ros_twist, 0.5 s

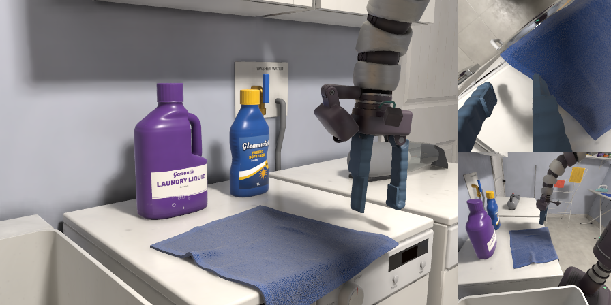R 556 254 910, -2 7 -100, -33 94 8, 64. Camera -272 417 1156, 98 10 -18, 10 -99 -1

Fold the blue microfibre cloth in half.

twist: {linear: {x: -0.067, y: 0.134, z: -0.039}, angular: {x: 0.00, y: 0.01, z: -0.35}}
gripper: {position: 0.070}
